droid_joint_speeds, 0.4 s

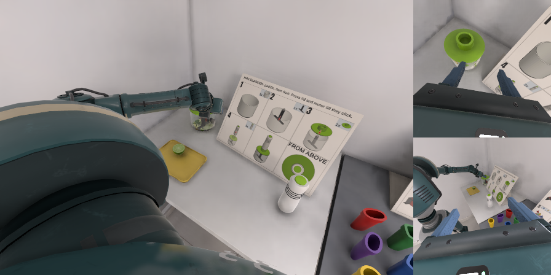R joints 55 100 -47 111 -13 69 -80, 357 -289 429, 17 94 -29, 98 -16 6, 110. L joints 20 72 -30 104 30 -62 -113, 515 508 161, 61 39 -69, 54 -84 1, 72. Torso joints 499. Base. Head 48 43. Camera 85 61 582, 49 54 -68, 74 -67 0

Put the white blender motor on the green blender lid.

[0.00, 0.00, 0.00, 0.00, 0.00, 0.00, 0.00, 0.00, -0.17, 0.03, -0.10, 0.68, -0.27, -0.20, 0.26, 0.32, 0.000, 0.000, 0.000, 0.000, 0.00, 0.00]
